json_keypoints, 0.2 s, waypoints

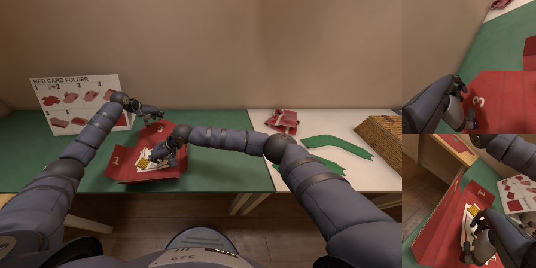R 418 191 33, 0 0 -100, 1 100 0, 21, tips 16 22 106, 17 72 108, 7 43 75, -10 40 66, -21 39 59. L 647 288 62, -1 0 -100, -79 61 0, 24, tips 17 -20 106, 17 -74 107, 6 -43 74, -10 -40 66, -21 -39 59. Base. Camera 128 5 580, 66 4 -75, 6 -100 0
{"right": {"points": [418.8, 191.3, 153.3, 418.4, 170.5, 33.4, 418.6, 211.4, 33.3], "thumb": [16.3, 21.9, 106.5], "index": [16.7, 72.3, 107.7], "middle": [6.6, 43.2, 74.5], "ring": [-10.0, 40.3, 65.9], "little": [-21.1, 39.1, 59.4]}, "left": {"points": [647.6, 288.5, 182.4, 629.6, 301.2, 62.4, 664.2, 274.6, 62.3], "thumb": [16.7, -20.1, 106.2], "index": [16.6, -74.2, 107.5], "middle": [6.5, -43.2, 73.9], "ring": [-9.7, -40.3, 66.2], "little": [-21.5, -39.0, 59.4]}, "base": [0.0, 0.0, 0.000]}

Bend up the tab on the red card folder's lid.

{"right": {"points": [419.0, 191.5, 141.1, 419.2, 170.6, 21.2, 418.0, 211.6, 21.1], "thumb": [16.4, 21.7, 106.6], "index": [16.1, 72.3, 108.1], "middle": [6.7, 43.2, 74.6], "ring": [-10.1, 40.3, 66.0], "little": [-21.6, 39.3, 59.4]}, "left": {"points": [670.7, 289.4, 179.1, 649.5, 301.0, 59.6, 688.0, 280.4, 58.7], "thumb": [16.7, -20.0, 106.1], "index": [16.8, -74.6, 107.5], "middle": [6.4, -43.3, 73.7], "ring": [-9.7, -40.4, 66.5], "little": [-21.3, -39.1, 59.5]}}
